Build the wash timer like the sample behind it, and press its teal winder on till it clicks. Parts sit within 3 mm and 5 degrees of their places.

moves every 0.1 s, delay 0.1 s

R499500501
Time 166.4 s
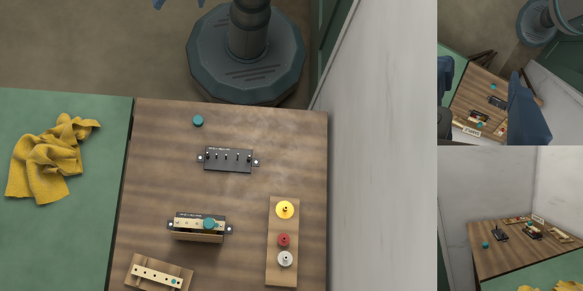C570 R489761438500600501598500519090e518632499

B501497500
B505490500
B511481500
B516471500
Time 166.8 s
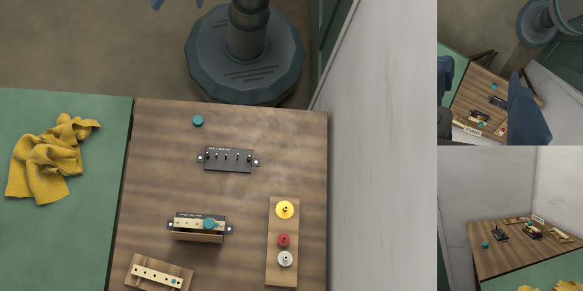C570 R487761436500600500598500519090e517632498

B520462499
B524455499
B528449499
B531444500
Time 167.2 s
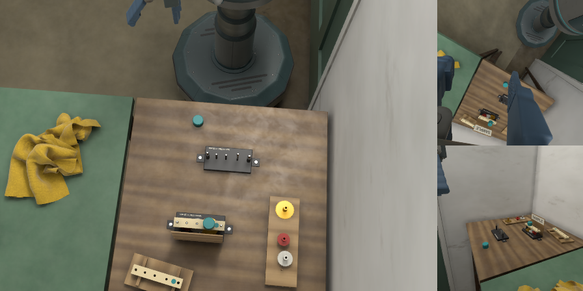C570 R472761424500600501598500519090e503632487

B532440500
B533439499
B533439499
B532441499
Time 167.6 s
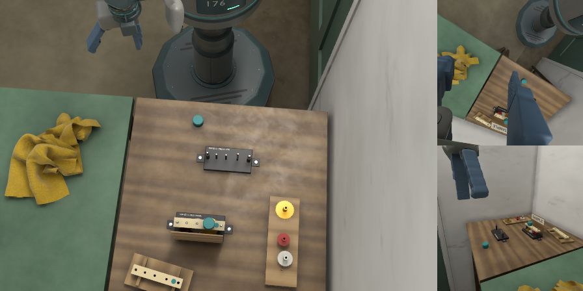C570 R450761406500600501598500518090e482632470

B530444500
B527450500
B523456500
B519464499
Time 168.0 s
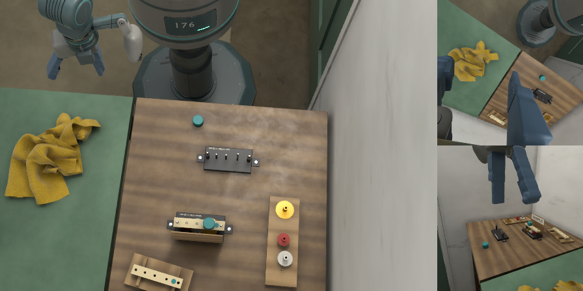C570 R430761389500600501598500518090e462632453

B515473499
B510483500
B504492500
hold
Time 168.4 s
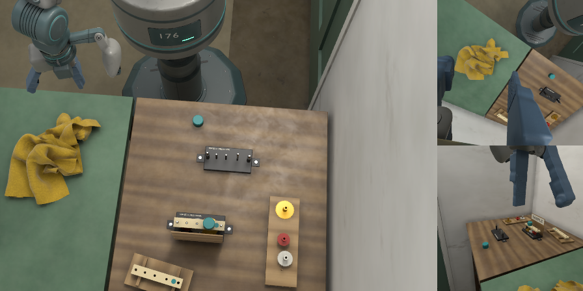C570 R421761382500600501598500518090e451632445

hold
hold
hold
hold
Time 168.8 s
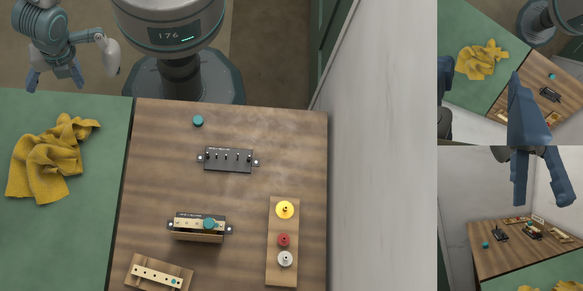C570 R421761382500600501598500518090e451632444

R508504497501503500497
R518507492503507500492
R530512485506511501500
R538514481508514500494
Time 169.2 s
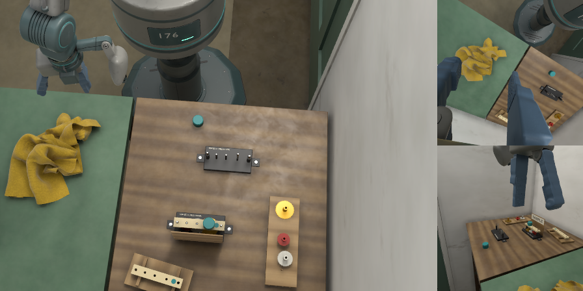C570 R426763380500600504599500511082e451632442

R544517479508516500500
R546518479508516499496
R548518478508516498500
R548518477509517497495
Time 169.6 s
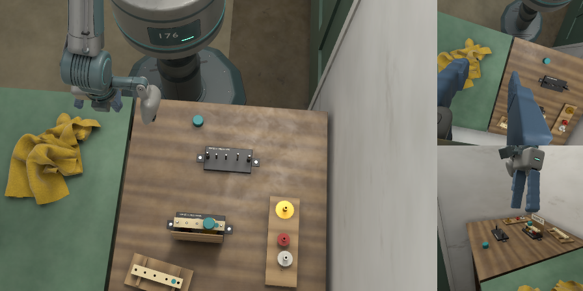C570 R445770371501599517599501489072e455638428

R548517477509517497500
R548518477508517496496
R548518477507517496500
R547518477507517495496
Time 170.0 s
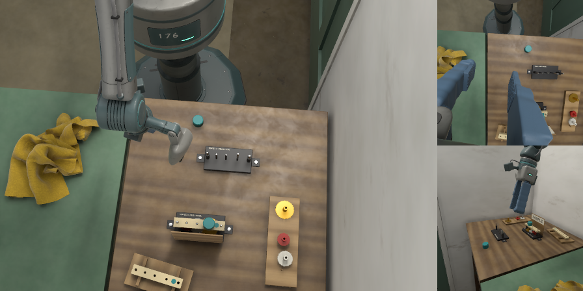C570 R465777361510595528594501465063e461647412

R548517477507517495500
R548517477507518494497
R548518476507518493500
R548518476506517493497
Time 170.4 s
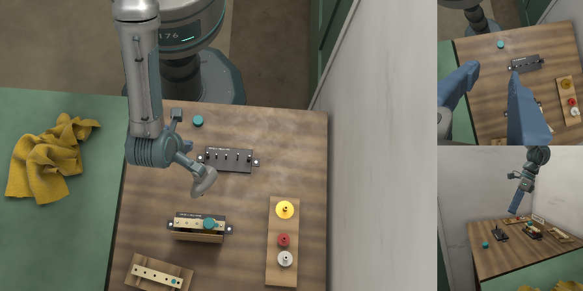C570 R486785351523591535582501442056e467659399

R548518475506517493500
R548517475505517492500
R547518475505518492500
R548518475504518491496
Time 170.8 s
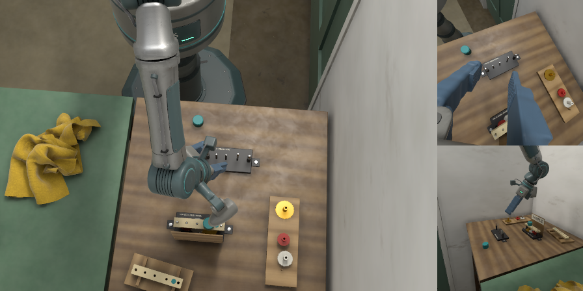C570 R506792341539585536566501425053e473672389

R548519474504517491500
R547518474503517491500
R547519474503518491500
R546519474502518491497
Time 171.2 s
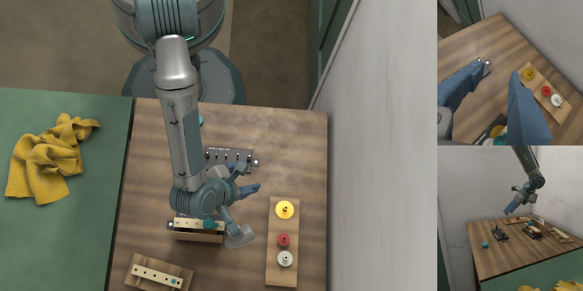C570 R527800330556577530546501411049e479686383

R545521474502517491500
R541521475501516491500
R531520481500512493500
R519517487499509495500
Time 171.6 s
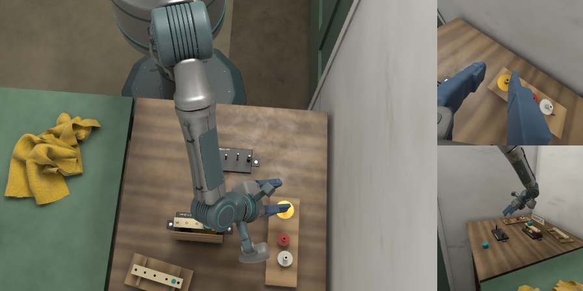C570 R546809321570569519525501403046e485700379

R509510493
hold
hold
hold
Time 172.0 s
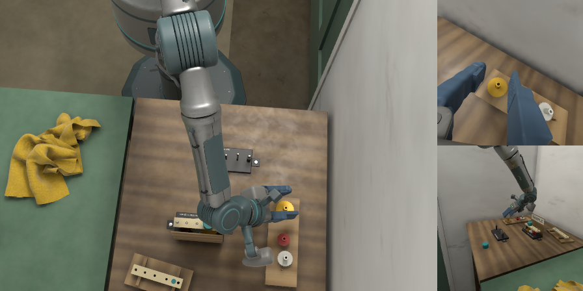C570 R550813318572567515519500402046e487706378

hold
hold
R498499500
R498499501
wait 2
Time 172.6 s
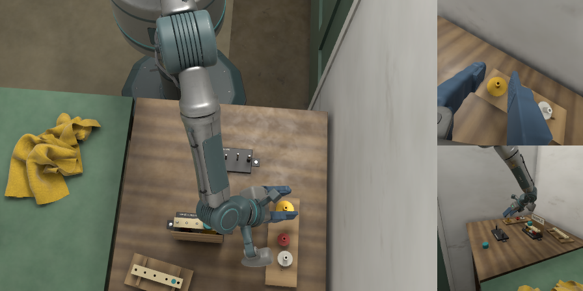C570 R549813318573567514519500402046e487705378

hold
R500505504500500499488
R502510508500500499479
R503515509
R502515507500500500487
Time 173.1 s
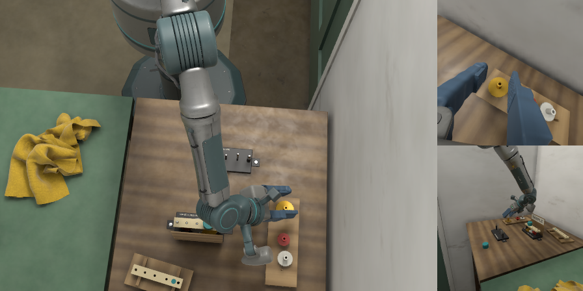C570 R550815319573567514519500402034e487706377

R500514505
R499510504
R499505503
hold
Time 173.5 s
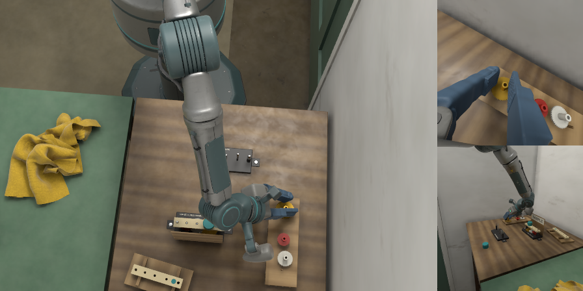C570 R551821321573567514519500402021e488709377

hold
R498500501500500500487
hold
R499500501
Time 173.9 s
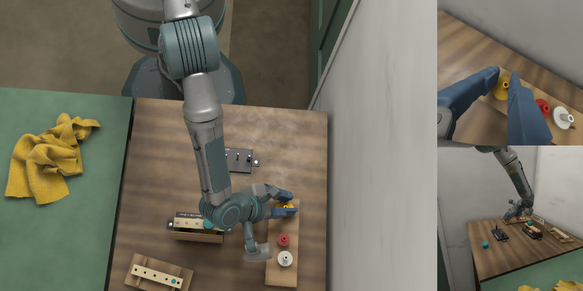C570 R551821322573567514519500402020e488709377

R499500501500500500495
hold
hold
hold
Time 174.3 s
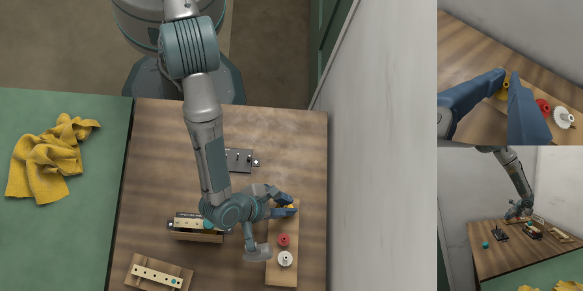C570 R551821322573567514519500402010e488709377

hold
R499490501
R499480503500501500500
R499470510500502500500
R498467520500504500500
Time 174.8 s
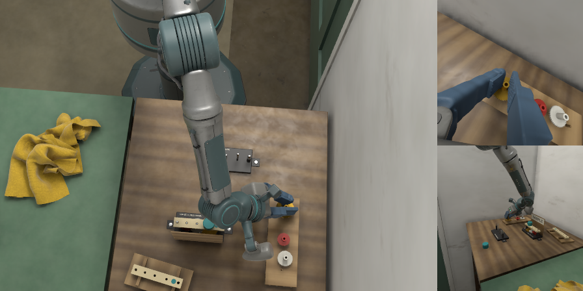C570 R550817322573567514518500402010e488706378

R493469532500507500500
R486477542500510500500
R478484545501512500500
R472488542501512500500
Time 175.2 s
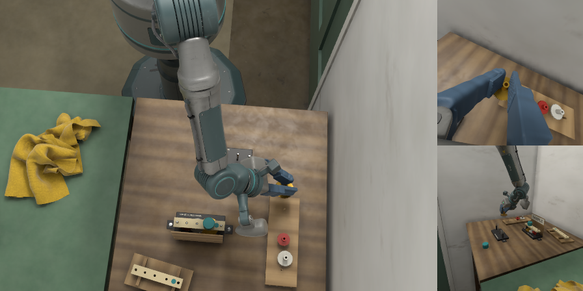C570 R548806334574567505508499400010e487685385

R465492537501512499500
R459496532501513499500
R455501524501512500500
R456505517500511500500
